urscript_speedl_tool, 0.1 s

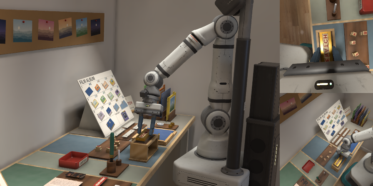R 40 481 1620, -13 92 -37, -95 0 31, 39. Camera 581, 1 19 98, 100 -4 0

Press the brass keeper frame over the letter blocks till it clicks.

speedl(in_tool([0.000, 0.000, 0.000, 0.00, 0.00, 0.00]), a=5)
rq_move(237)
